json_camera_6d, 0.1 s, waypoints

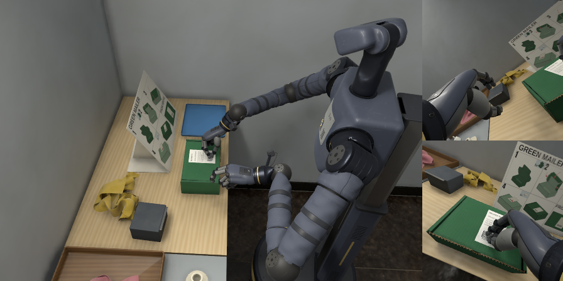R -3 62 1457, -4 91 41, -100 -5 2, 0, tips 16 41 123, 24 50 125, 6 47 122, -10 42 59, -21 41 54. L 37 152 1222, -58 54 61, 80 49 33, 50, tips 15 -14 124, 23 -79 125, 6 -79 125, -10 -40 66, -22 -39 60. Base. Camera 1949, 1 -72 -69
{"right": {"position": [-0.003, 0.062, 1.457], "rotation": [-0.040, 0.406, -0.913, -0.998, -0.053, 0.020], "gripper": 0.000, "thumb": [0.016, 0.041, 0.123], "index": [0.024, 0.050, 0.125], "middle": [0.006, 0.047, 0.122], "ring": [-0.010, 0.042, 0.059], "little": [-0.021, 0.041, 0.054]}, "left": {"position": [0.037, 0.152, 1.222], "rotation": [0.125, -0.686, 0.717, 0.805, 0.493, 0.331], "gripper": 0.050, "thumb": [0.015, -0.014, 0.124], "index": [0.023, -0.079, 0.125], "middle": [0.006, -0.079, 0.125], "ring": [-0.010, -0.040, 0.066], "little": [-0.022, -0.039, 0.060]}, "base": [0.000, 0.000, 0.000]}

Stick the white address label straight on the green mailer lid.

{"right": {"position": [0.016, 0.065, 1.460], "rotation": [-0.039, 0.401, -0.915, -0.999, -0.034, 0.027], "gripper": 0.000, "thumb": [0.016, 0.044, 0.123], "index": [0.023, 0.048, 0.124], "middle": [0.006, 0.048, 0.124], "ring": [-0.010, 0.041, 0.060], "little": [-0.021, 0.040, 0.055]}, "left": {"position": [0.037, 0.152, 1.223], "rotation": [0.119, -0.687, 0.717, 0.803, 0.491, 0.338], "gripper": 0.050, "thumb": [0.015, -0.015, 0.124], "index": [0.023, -0.078, 0.125], "middle": [0.006, -0.079, 0.125], "ring": [-0.010, -0.040, 0.066], "little": [-0.021, -0.039, 0.060]}, "base": [0.000, 0.000, 0.001]}
